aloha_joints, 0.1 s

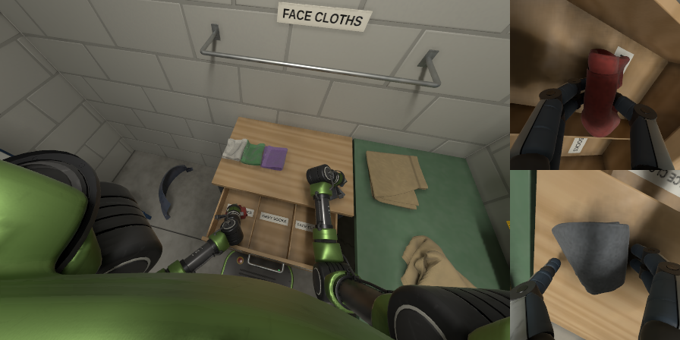R joints -11 2 97 -51 -81 -108, 532 -249 834, 12 -21 -97, -48 84 -24, 103, tips 0 -61 146, 12 59 147, -12 60 147. L joints -34 -32 108 -53 -52 -103, 321 171 731, 20 7 -98, 93 29 22, 10, tips 0 17 145, 12 -10 147, -12 -10 148. Torso joints 648. Base. Head 14 60. Camera 97 16 1637, 48 12 -87, 24 -97 0
[-0.597, -0.560, 1.888, -0.923, -0.903, -1.803, 0.08, 0.000, 0.017, 0.145, 0.012, -0.010, 0.147, -0.012, -0.010, 0.148, -0.198, 0.041, 1.688, -0.892, -1.408, -1.885, 0.82, 0.000, -0.061, 0.146, 0.012, 0.059, 0.147, -0.012, 0.060, 0.147, 0.648, 0.000, 0.000, 0.000, 0.243, 1.046]

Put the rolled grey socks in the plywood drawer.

[-0.585, -0.562, 1.889, -0.884, -0.896, -1.829, 0.00, 0.000, -0.002, 0.138, 0.012, 0.004, 0.141, -0.012, 0.006, 0.141, -0.198, 0.041, 1.688, -0.892, -1.408, -1.885, 0.74, 0.000, -0.056, 0.146, 0.012, 0.055, 0.147, -0.012, 0.056, 0.147, 0.648, 0.000, 0.000, 0.000, 0.244, 1.046]
